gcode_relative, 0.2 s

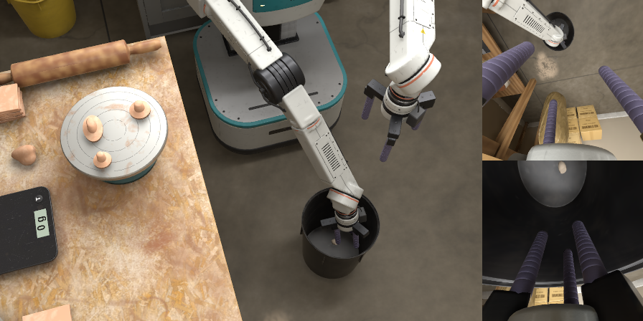R 705 52 218, 22 10 -97, -80 58 -12, 49. L 680 68 817, 0 0 -100, 0 100 0, 116. Camera 1285 -422 2018, -46 11 -88, 26 96 -2

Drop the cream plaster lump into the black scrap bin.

T1 G91 G1 X-5.9 Y-2.0 Z41.2 A-0.9 B1.8 C0.0 S49.0
